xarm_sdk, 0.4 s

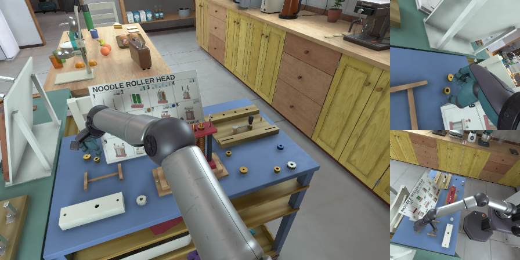R 778 285 51, 11 -5 -99, 71 70 4, 33, tips 15 23 124, 21 71 125, 4 71 125, -13 71 122, -28 74 110. Base. Camera 42 121 645, 75 -25 -61, -34 -94 -3
arm.set_servo_cartesian([778.3, 284.8, 51.4, 177.5, 6.7, 134.6])
arm.set_gripper_position(295)
arm.move_thumb(15.2, 22.7, 124.4)
arm.move_index(21.0, 71.3, 125.4)
arm.move_middle(3.7, 70.8, 125.0)
arm.move_ring(-12.7, 71.4, 122.1)
arm.move_little(-27.5, 73.8, 109.6)
base.move(0.0, 0.0, 0.0)

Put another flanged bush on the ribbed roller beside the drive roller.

arm.set_servo_cartesian([778.8, 283.6, 45.0, 177.3, 6.7, 134.6])
arm.set_gripper_position(294)
arm.move_thumb(15.2, 22.8, 124.4)
arm.move_index(21.1, 71.9, 125.1)
arm.move_middle(3.7, 71.5, 124.7)
arm.move_little(-27.5, 73.9, 109.6)
base.move(0.0, -0.2, 0.0)
